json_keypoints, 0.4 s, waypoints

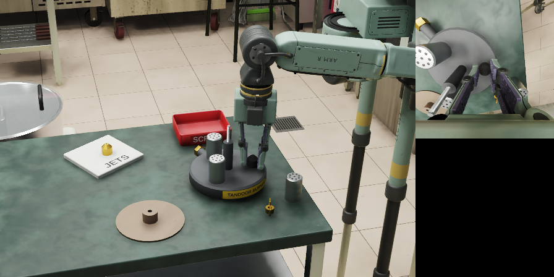R 529 343 57, 1 0 -100, -98 21 -1, 21. Base. Camera 785 1562 803, -11 -86 -49, -99 13 0
{"arm": {"points": [527.9, 343.2, 177.4, 548.8, 338.5, 57.6, 508.5, 347.0, 57.3]}, "base": [0.0, 0.0, 0.000]}

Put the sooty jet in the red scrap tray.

{"arm": {"points": [528.9, 342.2, 176.5, 536.8, 349.2, 56.6, 521.5, 335.9, 56.5]}, "base": [0.0, -0.1, 0.000]}
